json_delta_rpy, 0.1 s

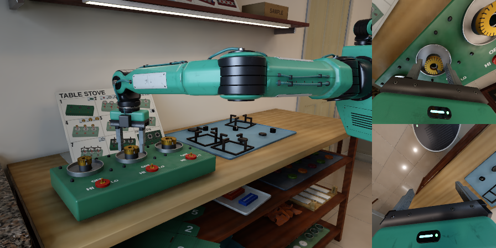R 341 -197 295, 0 0 -100, 28 96 -1, 110. L 296 835 99, 0 0 -100, -54 -84 0, 60. Base. Camera -522 961 381, 91 -35 -24, -36 -93 0

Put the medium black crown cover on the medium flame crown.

{"left": {"position": {"x": 0.5, "y": 0.1, "z": 8.4}}}
